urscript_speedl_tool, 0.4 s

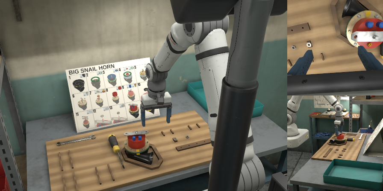R 42 694 1003, -1 100 -2, -98 -1 -22, 93. Base. Camera 1704, -1 50 87, 100 1 0

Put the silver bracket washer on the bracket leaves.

speedl(in_tool([-0.043, -0.196, 0.116, 0.00, -0.02, -0.16]), a=5)
rq_move(58)
set_base([0.000, 0.000, 0.000])
